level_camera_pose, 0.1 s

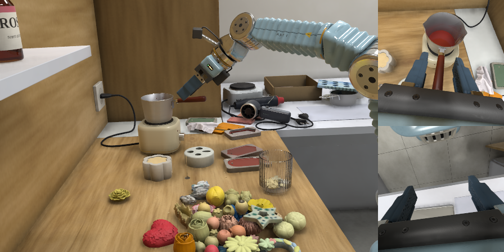R 674 161 993, 0 100 0, -100 0 1, 94. L -16 214 972, -70 67 24, 33 0 95, 46. Camera 384, -2 30 95, 100 5 0
R669540498500600500400500501094 L496554493430567524533500595046

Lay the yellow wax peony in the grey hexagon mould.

L500546489430568521528499596049
